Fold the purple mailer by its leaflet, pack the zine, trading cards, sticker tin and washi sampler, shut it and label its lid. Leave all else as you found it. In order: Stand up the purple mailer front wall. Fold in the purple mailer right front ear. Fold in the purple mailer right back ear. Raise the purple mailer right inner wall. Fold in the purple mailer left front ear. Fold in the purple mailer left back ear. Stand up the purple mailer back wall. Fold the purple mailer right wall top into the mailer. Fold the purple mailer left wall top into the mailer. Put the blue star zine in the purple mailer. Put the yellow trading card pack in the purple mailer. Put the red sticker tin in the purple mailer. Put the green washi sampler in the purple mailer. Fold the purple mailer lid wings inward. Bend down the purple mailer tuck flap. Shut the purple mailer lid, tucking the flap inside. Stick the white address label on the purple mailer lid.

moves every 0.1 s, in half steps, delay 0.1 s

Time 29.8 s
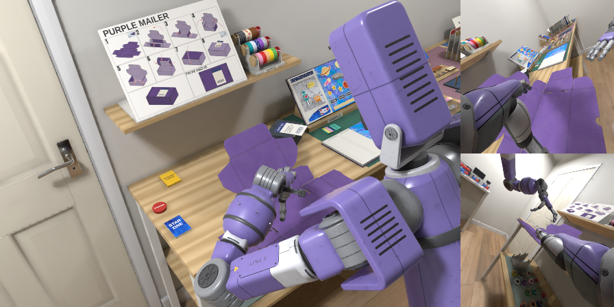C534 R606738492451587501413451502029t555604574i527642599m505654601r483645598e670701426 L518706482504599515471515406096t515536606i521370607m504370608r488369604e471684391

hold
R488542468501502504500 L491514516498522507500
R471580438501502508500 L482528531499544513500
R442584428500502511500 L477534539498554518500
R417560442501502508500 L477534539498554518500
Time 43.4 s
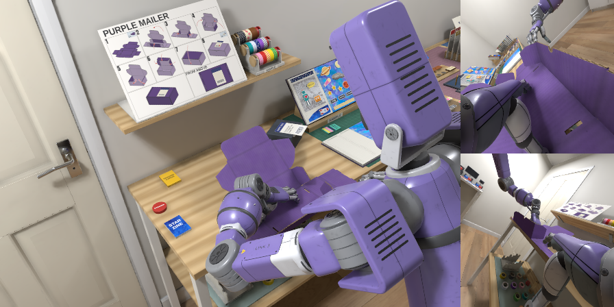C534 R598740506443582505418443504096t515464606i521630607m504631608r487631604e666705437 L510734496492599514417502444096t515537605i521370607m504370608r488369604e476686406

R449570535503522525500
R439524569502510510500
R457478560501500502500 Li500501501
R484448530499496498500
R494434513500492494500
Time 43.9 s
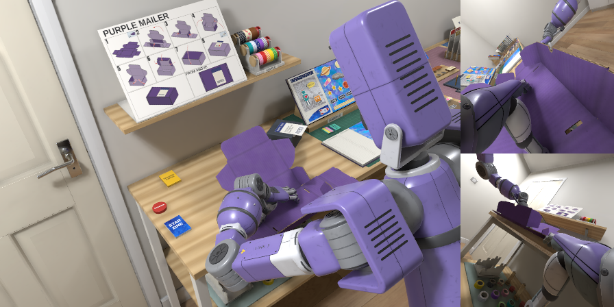C534 R588752513430569516433428515096t515464606i521630607m504630608r487631604e649715437 L510734496492599514417502444096t515537605i521370607m504370608r488369604e476685406

R490432513499488492500
R484428515498478490500
R477422518499470487500m500501500
R465418520500460485500e526462604
R455422516500454483500 Lm503504504
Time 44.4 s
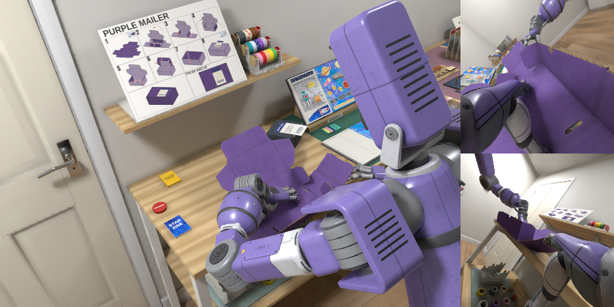C534 R585734517434575505425434505096t515464606i521628607m504630608r487631604e657710448 L510734496492599514417501444096t515537606i521370607m504370608r488369604e476685406

R444430511500452483500i500502499
R433442505503454486500
R424454498504454488500
R419466491503456490500i500502499 Lt501496503m503504503
R422482488503464492500
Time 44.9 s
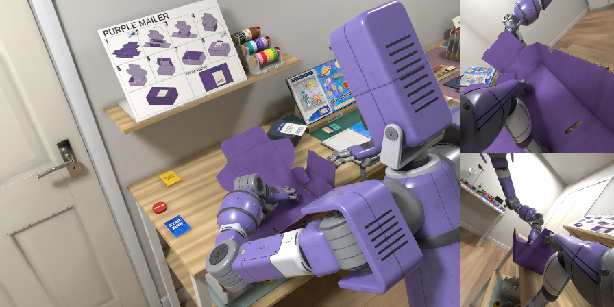C534 R570717517449584481422446470096t515464606i521629607m504631608r487631604e651701477 L510734496492599515417502444096t515537606i521370607m504370609r488369604e476686406

R428494487503470492500
R438508485504480494500i500501500
R454516486503488497500i500500501 Lm503504502
R496498501501500497500i500499501
R539476523501506497500m499500500
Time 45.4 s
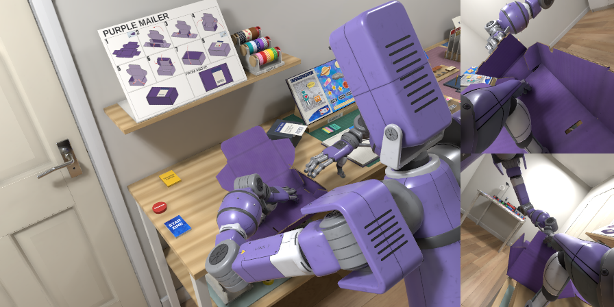C534 R553717513460587472428451450096t515464606i521631607m505630608r487631604e634699487 L510734496492599515417502444096t515537605i521370607m504370609r488369604e476686406

R574478542504510499500i500499500
R589496551503510497500
R591512557506506487500
R584518555510502481500
R553514537509500484500
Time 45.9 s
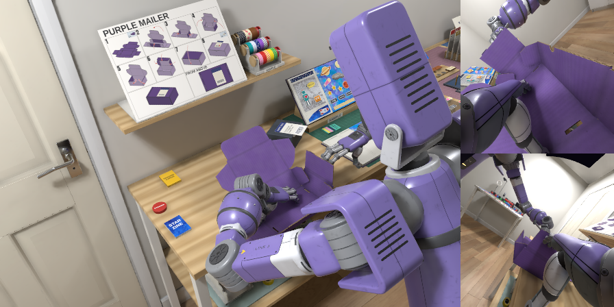C534 R571714523462590478423456454096t515464606i521630607m504630608r487631604e644694488 L510734496492599514417502444096t515537605i521370607m504370608r488369604e476686406

R518506514 Lt502497503
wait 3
Li501501500
R498502501
R496502501
Lm502504503
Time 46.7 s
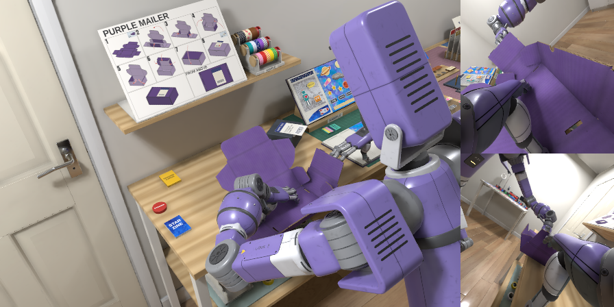C534 R578716528468593481420463452096t515464606i521630607m504630608r487631604e646691490 L510734496492599514417502444096t515537605i521370607m504370608r488369604e476686406

R499502503 Li500501501
hold
hold
hold
R508458516517498483500t500505506i500494505m500495505r500494505 L473488476493498503500t501496503
R514416529533498468500t500511510i500489509m500489509r500489510 L445462453489494504500
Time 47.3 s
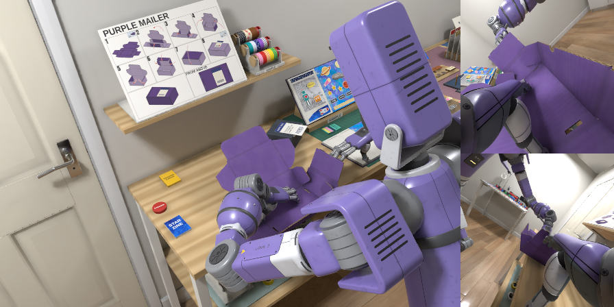C534 R578716529469593482420464452096t515464606i521629607m504630608r487631604e646691490 L509734495492599514417501444096t515537606i521370607m504369608r488369604e476686406

R494404522536498465500t500511509i500488510m500488510r500488510 L419458435487492505500t501499501i500500501
R461424500528496474500t500509506i500488509m500487509r500488509 L412474425485492506500t500502499i500499500m499498499
R425448478522496485500t500506504i500487508m500487508r500487508 L408484418485492506500t499503498m498497498
R398476458513498495500t500504502i500486507m500487506r500487506 L412490418485490506500
R385486448508498499500t500504502i500493504m500490503r500492503 L414494411489486504500
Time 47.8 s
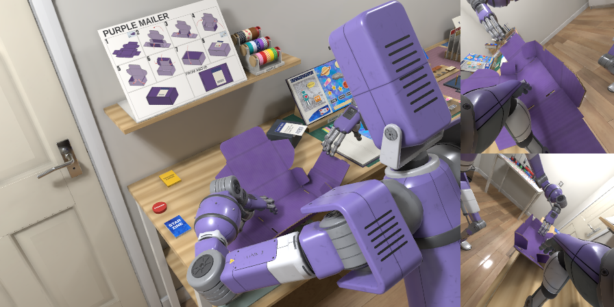C534 R570697530492599507417497445096t515478618i521611622m504611623r487611619e642680499 L488727476486599501422490438096t515536607i521370607m505371609r488369604e468678392

R385488448507498502500t500505502i500495502m500495501r500495501 L420500407494480502500m500499499e481460407
R386496446507498502500t500507504i500497501m500497500r500497501 L430502399497476499500
R387508443505498502500t500507504 L445502393497476499500
R395528440503498503500t500504502 L491504394498478501500
R409548439t500505502r500499500 L540504398500482500500
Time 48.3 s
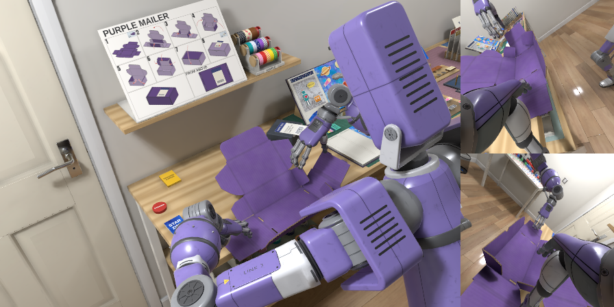C534 R540696516492599513418501443096t515487623i521601626m504602625r488604622e621684502 L470726450486599494435486425096t515536606i521370607m504370608r488369604e464667367

R433580451t500503501 L569504398500484500500
R460604470t500508503i500498501m500498501 L577504407500484500500
R477624485t500502500i500502499m500500501 L595506435499484498500
R486620492i500502499 L601506473497488497500
R494598496500500500500 L582512517491492495500
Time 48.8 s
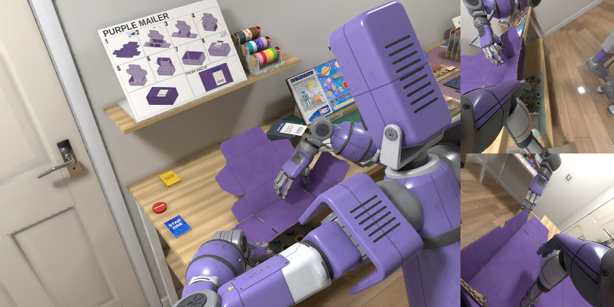C534 R526721507491599513418500443094t515492624i521600626m504602626r488603622e613694494 L490728428487599492447486416096t515536606i521370607m504370608r488369604e468650346

R497562499 L546518546488494492500
R500530500 L520512539491496493500
hold
R503520501m500501500
L496502501
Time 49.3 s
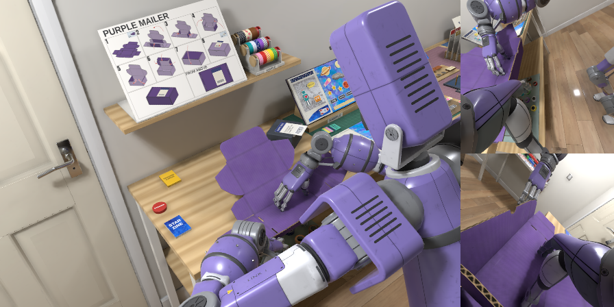C534 R526730507489599513418498443096t514491623i520602625m504601625r488603622e615698490 L500730434491599486450483415096t515536606i521370607m504370608r488369604e466663354

Ri501501500
Rm500502500
Rt501500500 L494500500
Rt501498499i502500500 L485496506
Rt501495498 L473486525
Rt501494498 L469476547497498499500e492512533
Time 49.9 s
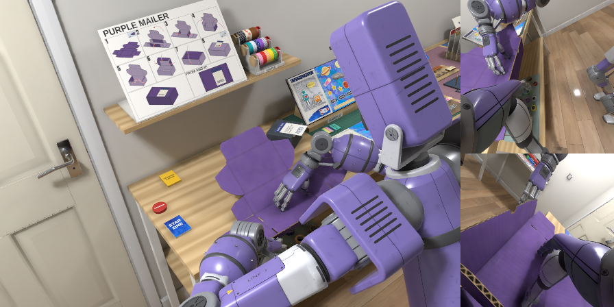C534 R526730507489599513418498443096t514491623i520602625m504602625r488603622e615698491 L498730434491599486449483415096t515536606i521370607m504370608r488369604e466662353

L476478559499494498500
Rt501498499 L483482567500494500500
Rm500501501 L477482578500494500500
Rt501500500i502498501 L477480584500492500500
Rt501501500 L508486565500490500500
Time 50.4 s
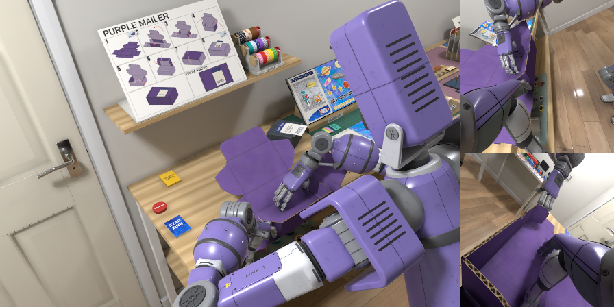C534 R526730507488599512418497443096t515486621i521603625m504603625r488603622e615698490 L492724450492598485452483414096t515536606i521370607m505371609r488369605e465669366

Ri501497501 L545494543501490502500m499499499
L564502520503490501500i500499499
L567510506502488499500
L564520492500490500500
L536518488500494500500i501499499
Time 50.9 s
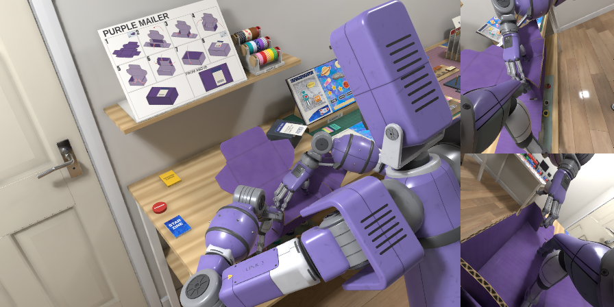C534 R526730507488599512418497443096t515487621i521602625m504602625r488603622e615698490 L502723459493599485461483409096t515536606i520371608m504370608r488369604e466676377

Rt500501501 L468500495500506500500i501499499
L402482502499510496500
L377486499492502486500
Rt500501500 L382498495488490475500
Rm499502501 L396504504484476465500i500501501
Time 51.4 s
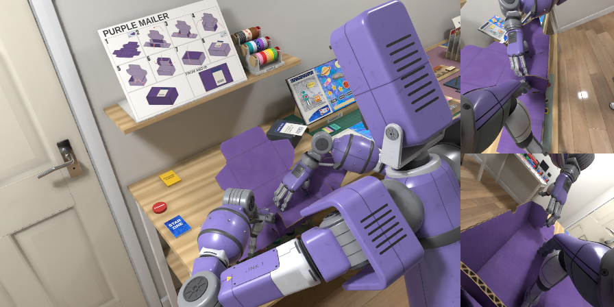C534 R526730507488599512418497443096t515487621i521602625m504602625r488603622e615698490 L492723458497598482460483410096t515536606i521370606m504370608r488369604e465672373

Ri501497501 L403508521483468462500e497500531
L408510538484468463500
Ri501497501 L408510555485474472500
L418510575492486484500
L431510594
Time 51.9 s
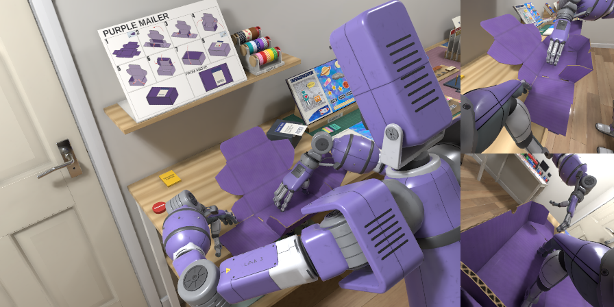C534 R526730507488599512418497443096t514487621i521601626m504602625r488603622e615698490 L467724464533590473476480405096t515536606i521371607m504370608r488369604e465673384

Rm500503500 L470510604
Ri501498500 L511510599
L535512546499498503500
L541514479498498501500
Ri501497501 L541518439499498496500e478522410
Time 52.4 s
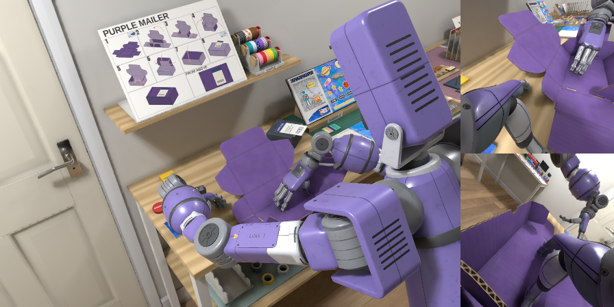C534 R526730507488599512418497443096t515487621i521603625m504603625r488603622e615698490 L463726485536589472478480405096t515536606i521371607m504370608r488369604e471673411

L543514434
Ri501497501 L540502448500496500500
Ri501496501 L536490460498494507500
Ri501495501 L545480467500490515500
L559474470499486520500
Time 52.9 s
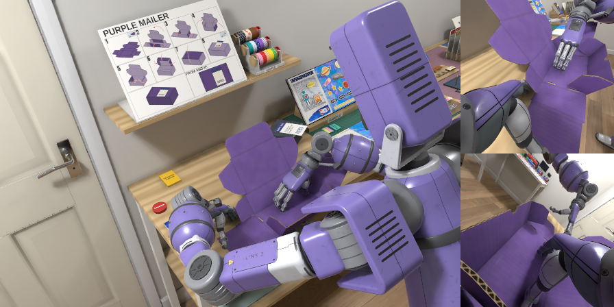C534 R526730507488599512418497443096t514487621i521602625m504603625r488603622e615698490 L474727471536589474481479404096t515536606i521370607m504370608r488369604e466676390

Ri501494502 L567472484498484522500i501500500
Ri501493502m500501500 L570472503497482525500
Ri501492502 L572474525494480524500
Ri501492502 L574480542490476523500
Ri501492502m500499500 L571488554484470519500
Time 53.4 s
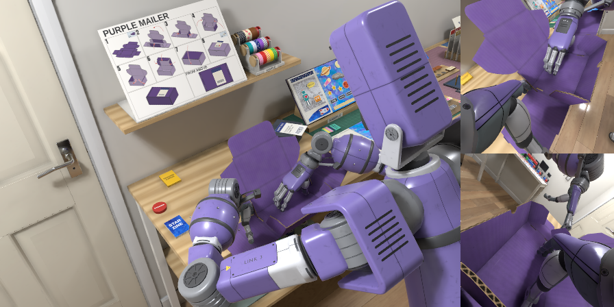C534 R526730507488599512418497443096t514487621i521601625m504604625r488603622e615698490 L490720469520595476502475403096t515536606i521371607m504370608r488369604e465673384

Rt501501501i501491502 L562498559482466514500
L546508553485464506500i502499499
Rm500499500 L533514541489464500500e526510561
L526516533493464498500e523508547
Ri501490502 L522514530495466498500
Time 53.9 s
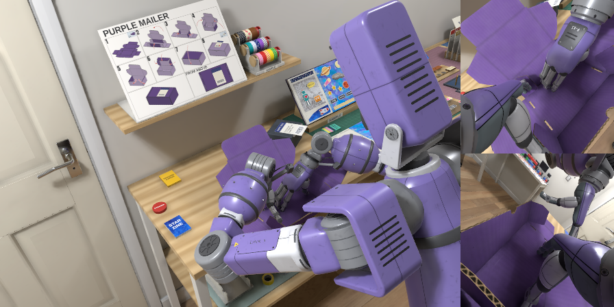C534 R525730507488599512418497443096t514486621i521601626m504603625r488603622e615698490 L505719481519593469533464413096t515536606i521371607m504370608r488369604e471677407

L496502500502498499500i501499500
L463488461509536501500
Ri501489502 L434484436516554496500i500499500
L416490428520558492500
Ri501489502 L416502423523554489500i499500500
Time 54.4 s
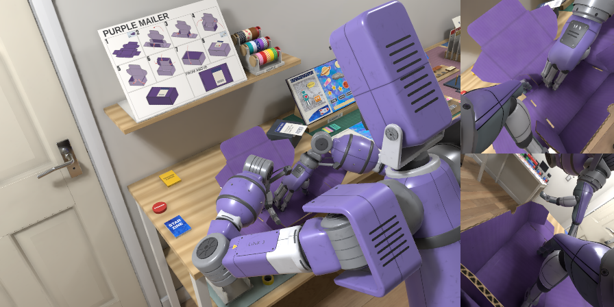C534 R525730506488599512418497443096t515486621i521601626m504602625r488603622e615698490 L500719477518594471525467409096t515536606i522370607m504370608r488369604e468676400

Ri501488503 L421510419528550489500i499501500
L434516410532550494500
Ri500487503 L455516412534546499500
L477510442524530501500
Ri501489502 L492504480
